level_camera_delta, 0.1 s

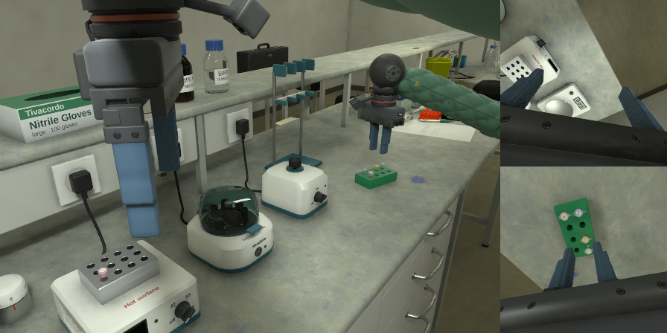R 347 367 991, 0 100 -1, -50 1 87, 27. L -82 138 294, 0 100 0, 6 0 -100, 110. Camera 465, -1 39 92, 100 3 0

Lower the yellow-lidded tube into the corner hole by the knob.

R502515503500500500500 L500500500500500500500
